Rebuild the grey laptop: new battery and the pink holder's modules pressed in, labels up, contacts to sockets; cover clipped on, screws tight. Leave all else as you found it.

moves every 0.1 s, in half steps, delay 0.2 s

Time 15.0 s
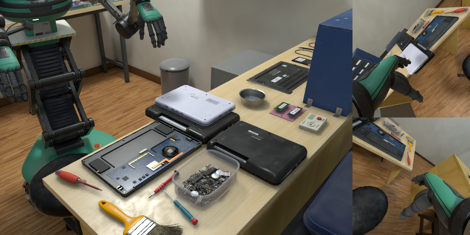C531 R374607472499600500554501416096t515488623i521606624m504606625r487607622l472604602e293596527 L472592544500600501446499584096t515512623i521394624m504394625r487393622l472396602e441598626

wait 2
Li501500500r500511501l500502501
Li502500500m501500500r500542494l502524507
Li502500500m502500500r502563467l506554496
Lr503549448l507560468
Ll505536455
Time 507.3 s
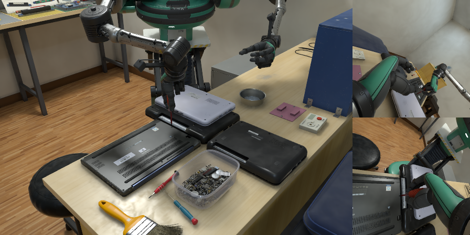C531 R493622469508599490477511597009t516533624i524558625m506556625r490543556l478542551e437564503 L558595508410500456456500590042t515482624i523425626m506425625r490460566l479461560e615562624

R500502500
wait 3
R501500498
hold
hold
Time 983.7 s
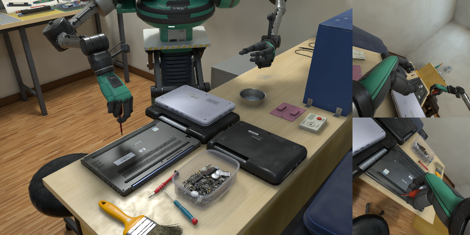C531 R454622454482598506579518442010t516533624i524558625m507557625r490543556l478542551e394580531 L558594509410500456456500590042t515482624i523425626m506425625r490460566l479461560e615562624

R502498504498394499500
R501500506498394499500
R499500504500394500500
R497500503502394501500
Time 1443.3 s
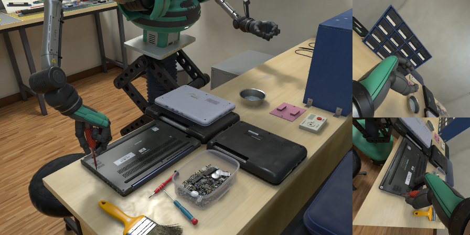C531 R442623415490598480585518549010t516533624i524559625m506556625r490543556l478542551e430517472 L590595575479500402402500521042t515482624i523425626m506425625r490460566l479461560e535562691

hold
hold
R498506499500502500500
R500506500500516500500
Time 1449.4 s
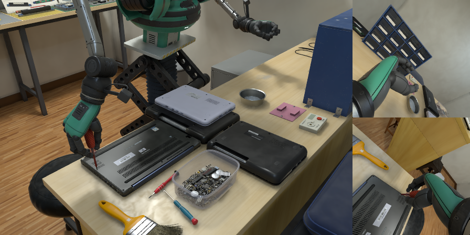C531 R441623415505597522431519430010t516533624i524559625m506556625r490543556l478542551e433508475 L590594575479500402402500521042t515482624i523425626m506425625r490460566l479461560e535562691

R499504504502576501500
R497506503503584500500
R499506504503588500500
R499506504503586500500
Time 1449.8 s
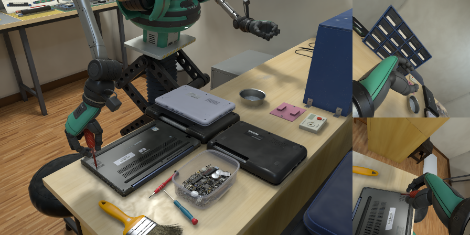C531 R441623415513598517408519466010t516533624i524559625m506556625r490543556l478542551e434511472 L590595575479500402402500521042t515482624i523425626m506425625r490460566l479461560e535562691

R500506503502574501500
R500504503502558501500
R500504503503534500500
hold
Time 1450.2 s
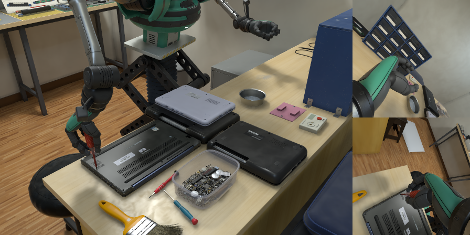C531 R441623416521598507405519523010t516533624i524559625m506556625r490543556l478542551e434517468 L590595575479500402402500521042t515482624i523425626m506425625r490460566l479461560e535562691

hold
R500506500500502500500
R502506501500516500500
R500504503502532501500
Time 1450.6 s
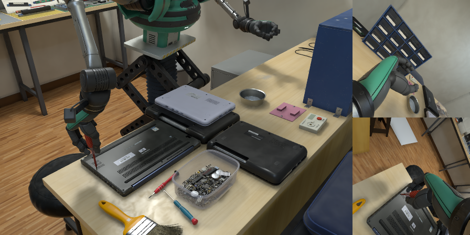C531 R441623416522597504409519538010t516533624i524559625m506556625r490543556l478542551e434519468 L590595575479500402402500521042t515482624i523425626m506425625r490460566l479461560e535562691

R500506503502548501500
R500506503501562498500
R500506503501574498500
R503506503503584500500
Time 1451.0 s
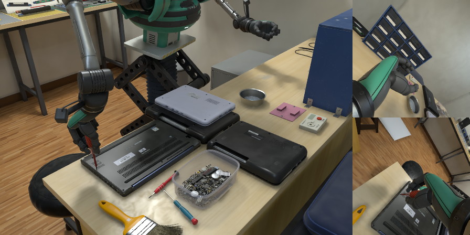C531 R442623416522598499419518556010t516533624i524559625m506556625r490543556l478542551e434520467 L590595575479500402402500521042t515482624i523425626m506425625r490460566l479461560e535562691

R503504503503588500500
R502506501502586501500
R502506501502574501500
R502506501501558498500
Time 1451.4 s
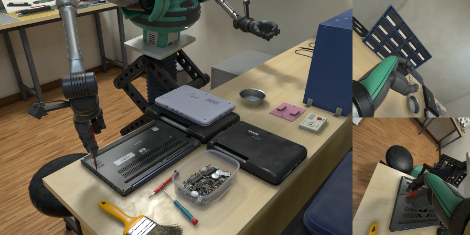C531 R442623416518598487463519591010t516533624i524559625m506556625r490543556l478542551e433524466 L590595575479500402402500521042t515482624i523425626m506425625r490460566l479461560e535562691

R500506500501534498500
hold
hold
R500506500500504500500
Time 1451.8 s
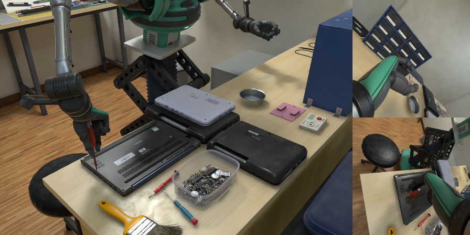C531 R442623416512598481503519598010t516533624i524559625m506556625r490543556l478542551e432524467 L590595575479500402402500521042t515482624i523425626m506425625r490460566l479461560e535562691

R500506500500516500500
R500506503500530500500
R502506501500548500500
R502506501503562500500
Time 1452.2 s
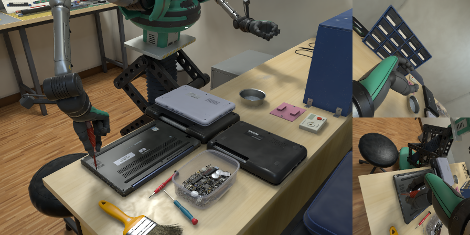C531 R442623416511598481509519598010t516533624i524559625m506556625r490543556l478542551e432524467 L590595575478500402402500522042t515482624i523425626m506425625r490460566l479461560e535562691

R503506500503576500500
R503504500501586498500t503517495
R502506501500588500500
R503506500501586498500
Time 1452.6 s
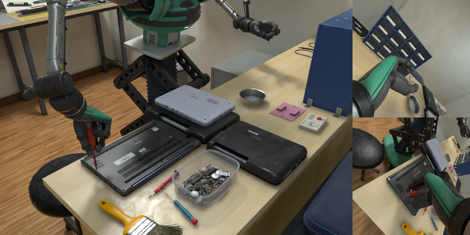C531 R442623416501598478548519586010t516533624i524558625m506556625r490543556l478542551e431521468 L590595575479500402402500521042t515482624i523425626m506425625r490460566l479461560e535562691

R502506501503574500500
R502506501503558500500
R500506500500534500500
hold
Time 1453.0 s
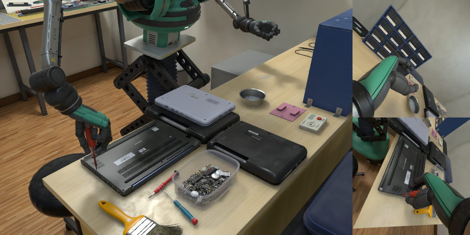C531 R442623416489597481588519543010t516532624i524558625m506556625r490543556l478542551e430516472 L590595575479500402402500521042t515482624i523425626m506425625r490460566l479461560e535562691

hold
R499506502501502498500
R500506500503516500500
R500506500502532501500
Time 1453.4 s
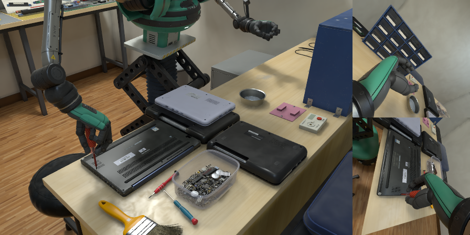C531 R442623416486597482594519530010t516533624i524558625m506556625r490543556l478542551e429514473 L590595575479500402402500521042t515482624i523425626m506425625r490460566l479461560e535562691

R500506500502548501500
R501506498500562500500
R500506497501576498500
R500506497503584500500
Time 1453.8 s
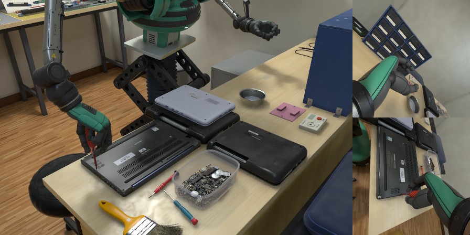C531 R442623415483597486598519509010t516533624i524558625m506556625r490543556l478542551e430512474 L590595575479500402402500521042t515482624i523425626m506425625r490460566l479461560e535562691

R500506497502588501500
R501506498502586501500
R500506500500574500500
R500506500500558500500
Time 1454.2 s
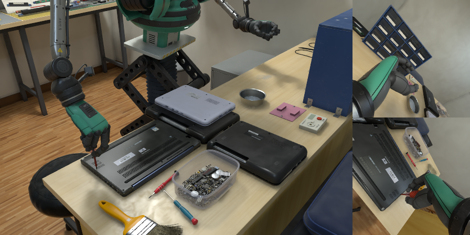C531 R442623415478597498587519454010t516533624i524558625m506556625r490543556l478542551e432507477 L590594575479500402402500521042t515482624i523425626m506425625r490460566l479461560e535562691

R500506500500534500500
hold
hold
R500494500
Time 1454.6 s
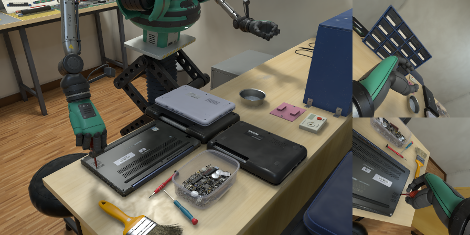C531 R442623415478597507561519423010t516533624i524558625m506556625r490543556l478542551e435503477 L590594575479500402402500521042t515482624i523425626m506425625r490460566l479461560e535562691

R500484500501492498500
R502484501501456498500
R502492504500414500500
R499498504498392499500
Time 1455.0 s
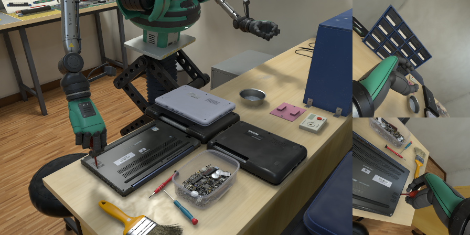C531 R442622415479597507562519423010t516533624i524559625m506556625r490543556l478542551e436502478 L590594575479500402402500521042t515482624i523425626m506425625r490460566l479461560e535562691

R497500503498388499500
R497500503498388499500
R497500503500390500500
R497498503500390500500
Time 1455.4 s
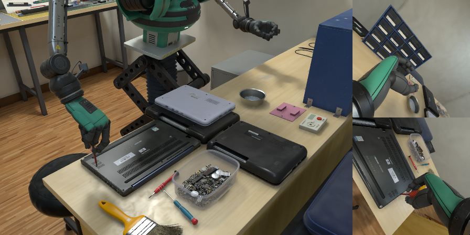C531 R443621415480598491597519482010t516533624i524559625m506556625r490543556l478542551e431508477 L590594575479500402402500521042t515482624i523425626m506425625r490460566l479461560e535562691

R496500502500388500500
R496500502500388500500
R494500501500390500500
R494500501500390500500
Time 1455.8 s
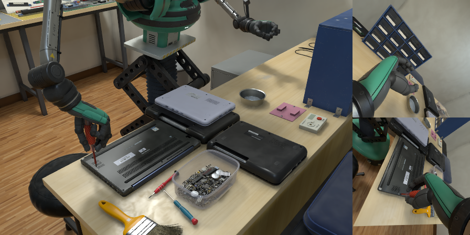C531 R442621415493597479580518558010t516533624i524559625m506556625r490543556l478542551e430516472 L590594575478500402402500522042t515482624i523425626m506425625r490460566l479461560e535562691

R496500499500388500500
R497500497499388502500
R497500497499388502500
R497500497499388502500
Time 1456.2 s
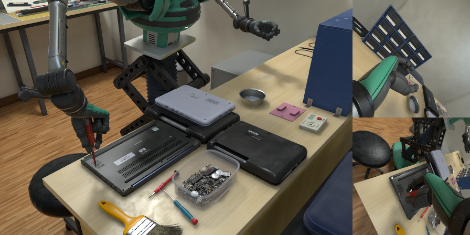C531 R442621416510598481513518597010t516533624i524559625m506556625r490543556l478542551e432522468 L590594575479500402402500521042t515482624i523425626m506425625r490460566l479461560e535562691

R498500496497390500500
R498498496497390500500
R500498497497388500500
R500498497497388500500
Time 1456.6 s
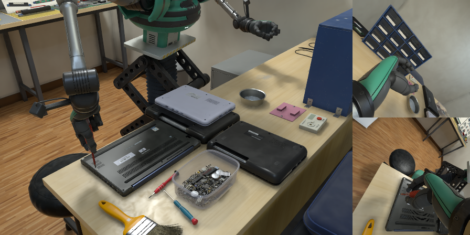C531 R441621415521598494438518576010t516533624i524559625m506556625r490543556l478542551e434521467 L590594575479500402402500521042t515482624i523425626m506425625r490460566l479461560e535562691

R501500496498390499500
R501500496498390499500
R501502498497390500500
R503500500497390500500
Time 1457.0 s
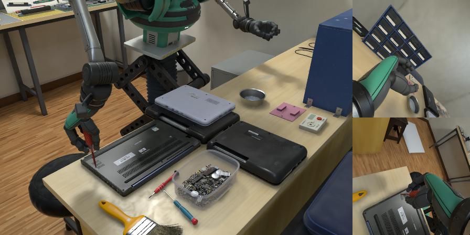C531 R441621415520597511402519507010t516533624i524559625m506556625r490543556l478542551e434514470 L590594575479500402402500521042t515482624i523425626m506425625r490460566l479461560e535562691

R503500500498398499500
R503500500498434499500
Rt501517494
hold
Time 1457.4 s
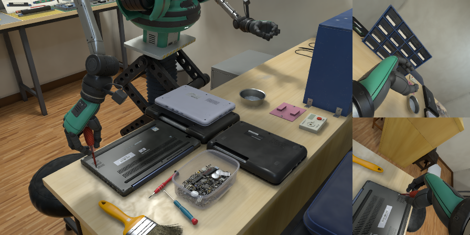C531 R441621415506597522426519435010t516533624i524559625m506556625r490543556l478542551e433507475 L590595575479500402402500521042t515482624i523425626m506425625r490460566l479461560e535562691

hold
R500504500
R500508500
R500508500
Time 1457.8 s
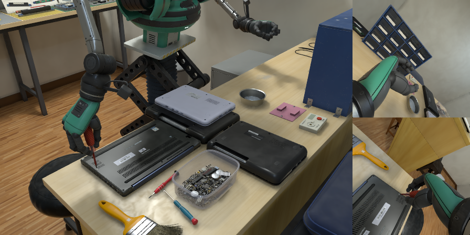C531 R441621415504597522434519427010t516533624i524559625m506556625r490543556l478542551e433506476 L590595575479500402402500521042t515482624i523425626m506425625r490460566l479461560e535562691

R500506500
R500504500
hold
hold
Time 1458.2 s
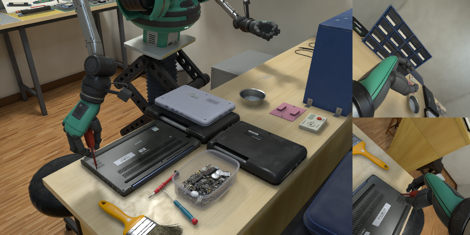C531 R441623415504597522434519428010t516533624i524559625m506556625r490543556l478542551e433507475 L590594575479500402402500521042t515482624i523425626m506425625r490460566l479461560e535562691

R500502500500508500500
R499504502500522500500
R499504502500540500500
R500504503501556498500
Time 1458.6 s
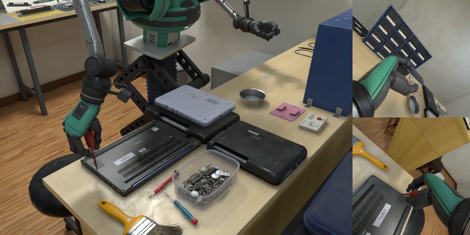C531 R441623415505598521431519430010t516533624i524559625m506556625r490543556l478542551e433507475 L590595575479500402402500521042t515482624i523425626m506425625r490460566l479461560e535562691

R500504503501570498500
R499506504503580500500
R499504504503586500500
R499504504503588500500
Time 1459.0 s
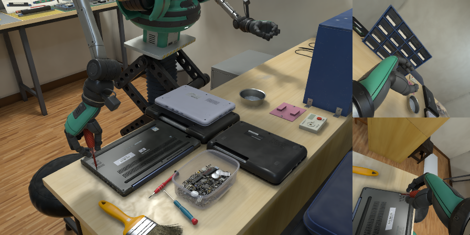C531 R441623415514598517408519466010t516533624i524559625m506556625r490543556l478542551e434510473 L590595575479500402402500521042t515482624i523425626m506425625r490460566l479461560e535562691

R500506503502580501500
R500506503502568501500
R500504503501546498500
R500506503501522498500
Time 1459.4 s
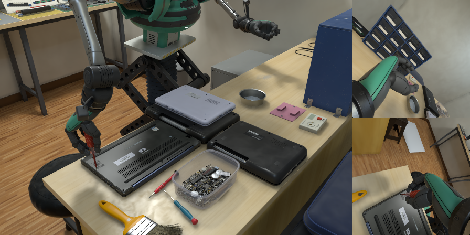C531 R441623416521598506405519523010t516533624i524559625m506556625r490543556l478542551e434516469 L590595575479500402402500521042t515482624i523425626m506425625r490460566l479461560e535562691

hold
R500504500
hold
R502506501500508500500
R502506501500524500500
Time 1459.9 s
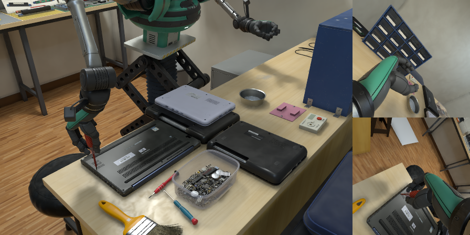C531 R441623416522597503409520537010t516533624i524559625m506556625r490543556l478542551e434518468 L590595575479500402402500521042t515482624i523425626m506425625r490460566l479461560e535562691

R502506501500540500500
R502504501503556500500
R503506503503570500500
R503506503500582500500
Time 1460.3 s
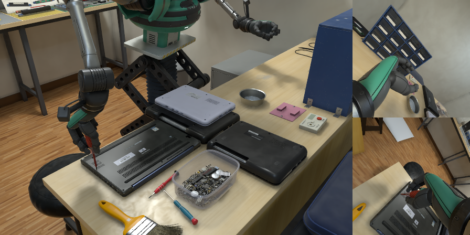C531 R441623416522597499416520551010t516533624i524559625m506556625r490543556l478542551e434519468 L590595575479500402402500521042t515482624i523425626m506425625r490460566l479461560e535562691

R503504503500586500500
R503504503501588498500
R502506501503580500500
R503506500503568500500
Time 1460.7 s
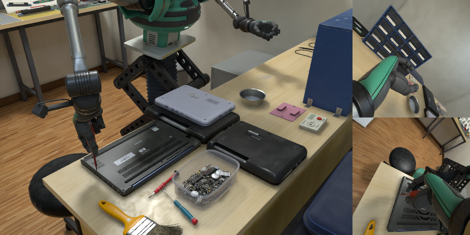C531 R442623416518597487456520587010t516533624i524559625m506556625r490543556l478542551e433522467 L590595575479500402402500521042t515482624i523425626m506425625r490460566l479461560e535562691

R503504500501546498500
R502504501500522500500
hold
hold
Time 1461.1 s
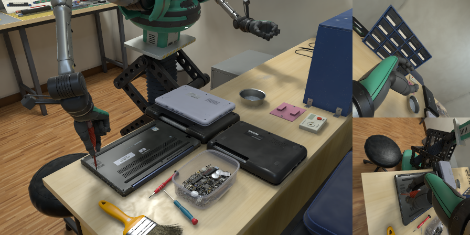C531 R442623416511597481501519598010t516533624i524559625m506556625r490543556l478542551e432523467 L590595575479500402402500521042t515482624i523425626m506425625r490460566l479461560e535562691

R500504500501502498500
R500506500501516498500
R502506501500532500500
R502504501502548501500
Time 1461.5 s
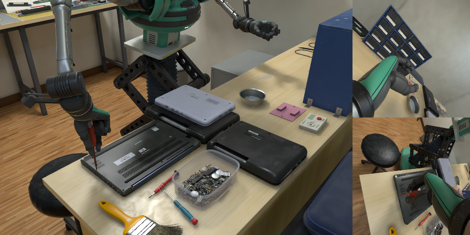C531 R442623416510597480504520598010t516533624i524559625m506556625r490543556l478542551e432523467 L590595575479500402402500521042t515482624i523425626m506425625r490460566l479461560e535562691

R503504500503562500500
R504506498501576498500
R504506498501586498500
R501504498503590500500
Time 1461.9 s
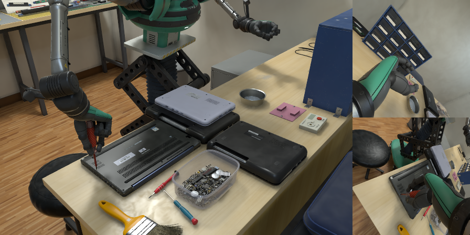C531 R442623416503598478535519592010t516533624i524559625m506556625r490543556l478542551e431522468 L590595575479500402402500521042t515482624i523425626m506425625r490460566l479461560e535562691

R501504498503586500500
R501504498500574500500
R501506498500558500500t503517494
R500506500501534498500
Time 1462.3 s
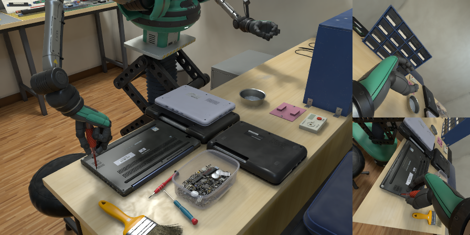C531 R442623415490598481582519554010t515533624i524559625m506556625r490543556l478542551e430517471 L590595575479500402402500521042t515482624i523425626m506425625r490460566l479461560e535562691

hold
hold
hold
R500504500500510500500
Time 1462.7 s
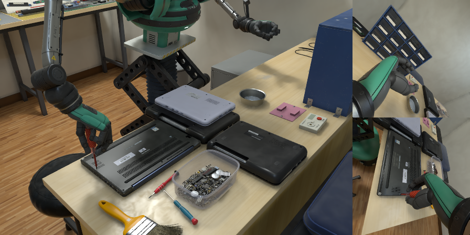C531 R442623415485598484593519530010t516533624i524559625m506556625r490543556l478542551e430515473 L590595575479500402402500521042t515482624i523425626m506425625r490460566l479461560e535562691

R500504500502526501500
R500506497502542501500
R500506497500556500500
R500504497500570500500
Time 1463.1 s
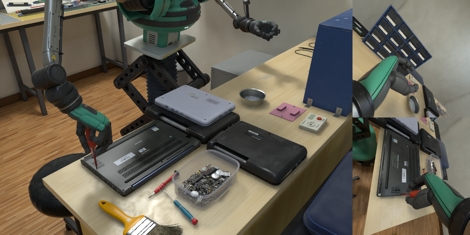C531 R442623415484598485596519522010t516533624i524559625m506556625r490543556l478542551e430514473 L590595575479500402402500521042t515482624i523425626m506425625r490460566l479461560e535562691

R500504497500584500500
R500506497501588498500
R498506499501588498500
R498506499502580501500
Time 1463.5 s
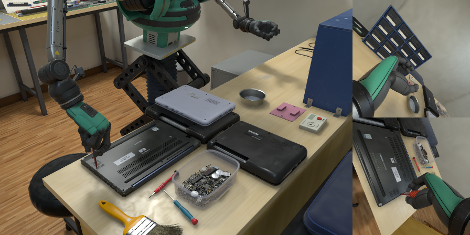C531 R442623415478597494595519475010t516533624i524559625m506556625r490543556l478542551e431509476 L590594575479500402402500521042t515482624i523425626m506425625r490460566l479461560e535562691

R498504499502566501500
R500504500500544500500
R500504500500520500500
hold
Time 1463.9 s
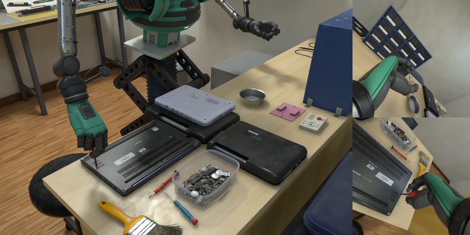C531 R442623415479597507566520428010t516533624i524559625m506556625r490543556l478542551e435504477 L590595575479500402402500521042t515482624i523425626m506425625r490460566l479461560e535562691

hold
R502502501
R502494501
R502486501500494500500
R502486501498456499500
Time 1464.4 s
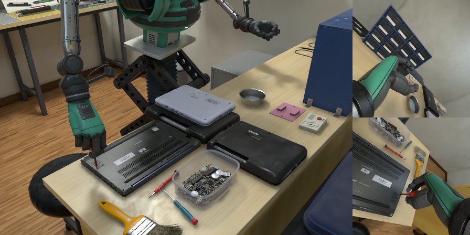C531 R442623415479597508560519422010t516533624i524559625m506556625r490543556l478542551e436503477 L590595575479500402402500521042t515482624i523425626m506425625r490460566l479461560e535562691

R500492503498414499500
R500498503498392499500
R500500503500388500500
R500500503500388500500
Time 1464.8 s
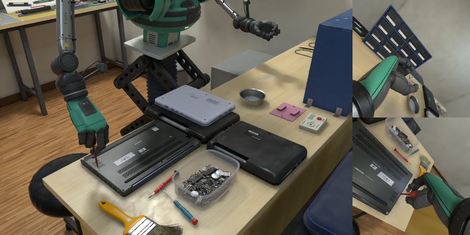C531 R443621415478598501581519444010t516533624i524559625m506556625r490543556l478542551e433504478 L590595575478500402402500522042t515482624i523425626m506425625r490460566l479461560e535562691

R499500504498388499500
R499500504498388499500
R497500503497390500500
R496500502499390502500
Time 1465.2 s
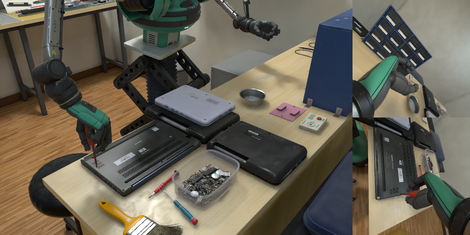C531 R443621415484598484596519521010t516533624i524559625m506556625r490543556l478542551e430512474 L590595575478500402402500522042t515482624i523425626m506425625r490460566l479461560e535562691

R496500502500388500500
R496500502500388500500
R494500501499390502500
R496500499499390502500
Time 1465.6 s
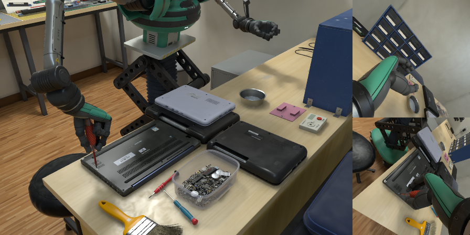C531 R442621415501597477550519584010t516533624i524559625m506556625r490543556l478542551e431520469 L590594575479500402402500521042t515482624i523425626m506425625r490460566l479461560e535562691

R497500497500388500500
R497500497500388500500
R497500497497390500500
R500498497497390500500
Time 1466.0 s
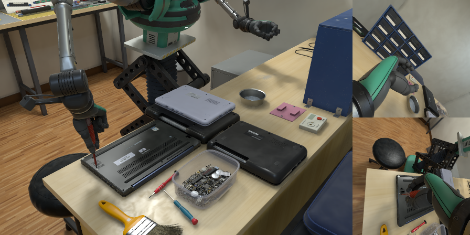C531 R442621416518597485473519594010t516533624i524559625m506556625r490543556l478542551e433522467 L590594575479500402402500521042t515482624i523425626m506425625r490460566l479461560e535562691

R500498497497388500500
R500498497497388500500
R501500496497390500500
R501500496500390500500
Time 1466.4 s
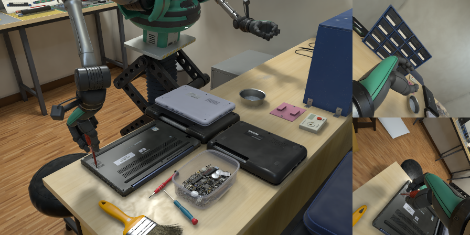C531 R442621415523597502413520545010t516533624i524559625m506556625r490543556l478542551e434518468 L590594575479500402402500521042t515482624i523425626m506425625r490460566l479461560e535562691

R503500497500390500500
R503500497497390500500
R504500498497396500500
R503500503498434499500
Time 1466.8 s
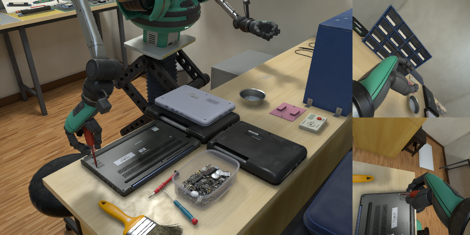C531 R441621415514597519407520468010t516533624i524559625m506556625r490543556l478542551e434511472 L590594575479500402402500521042t515482624i523425626m506425625r490460566l479461560e535562691

hold
R500500500498498499500
hold
hold
